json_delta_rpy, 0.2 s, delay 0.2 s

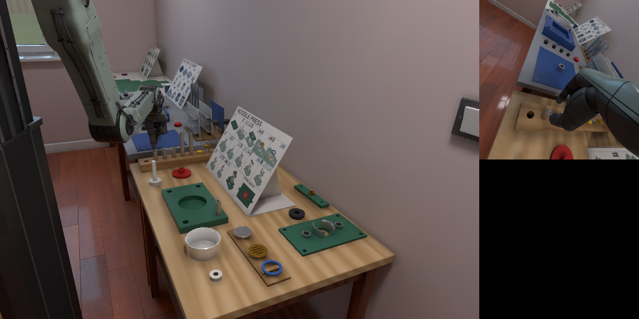R 112 627 878, 0 0 -100, 0 100 0, 15, tips 20 32 149, 21 80 150, 8 53 89, -13 48 80. Base. Camera 391 -726 1397, 6 91 -40, 100 -5 3

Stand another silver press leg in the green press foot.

{}
